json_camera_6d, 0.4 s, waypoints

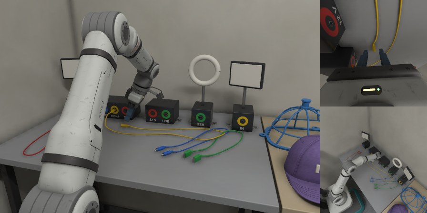R -131 42 1030, -38 85 37, -18 32 -93, 34. Base. Camera 417, -2 -95 -32
{"arm": {"position": [-0.131, 0.042, 1.030], "rotation": [0.905, 0.425, -0.031, -0.183, 0.321, -0.929], "gripper": 0.034}, "base": [0.000, 0.000, 0.000]}

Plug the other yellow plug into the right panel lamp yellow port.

{"arm": {"position": [-0.147, 0.071, 1.042], "rotation": [0.906, 0.423, -0.024, -0.174, 0.321, -0.931], "gripper": 0.034}, "base": [0.000, 0.000, 0.000]}
